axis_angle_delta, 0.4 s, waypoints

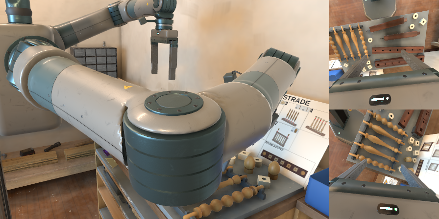R 511 -439 192, 12 39 -91, 95 23 22, 128. L 524 -4 332, 0 0 -100, 0 100 0, 128. Base. Camera 33 -869 497, 48 82 -30, 87 -50 3

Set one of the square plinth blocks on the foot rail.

right position: 8.2 2.9 -1.7; rotation: 0.16 0.29 -0.94 29.4
left position: 0.0 0.0 0.0
base: 0.0 0.0 0.0
